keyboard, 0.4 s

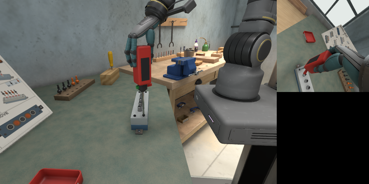R 8 73 397, 1 100 4, -91 2 -42, 37, tips 15 18 108, 21 67 108, 2 67 111. Base. Camera 1167, -2 39 92, 100 4 0

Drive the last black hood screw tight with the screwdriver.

> f1 x15
